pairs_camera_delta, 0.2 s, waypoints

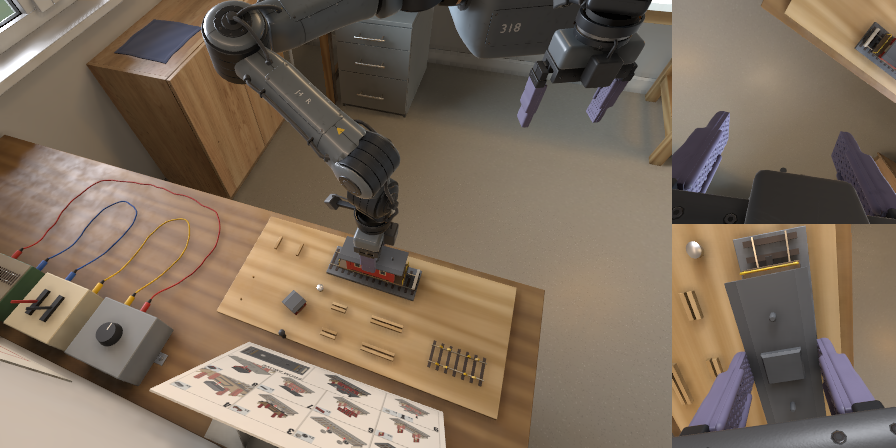R 80 63 801, 9 56 83, 35 -79 50, 57. L 343 -169 573, 9 55 83, -100 5 7, 94. Base. Camera 1611, -9 -55 -83

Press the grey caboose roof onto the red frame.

R: position x=-1 y=-2 z=-2 grip=-10 | L: position x=+0 y=+0 z=-1 | base forward=+0 left=+0 turn_left=+0.0
